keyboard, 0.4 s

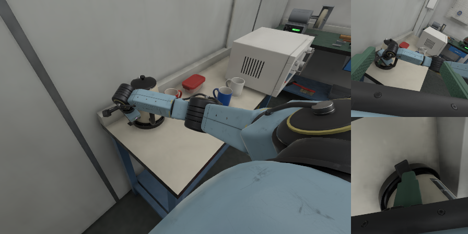R -215 531 577, -15 90 41, -65 -40 64, 0. L -294 116 120, 38 11 92, 92 -17 -36, 110. Camera 606, 0 67 74, 100 0 0

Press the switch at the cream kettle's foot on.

R> a2 f22 w4
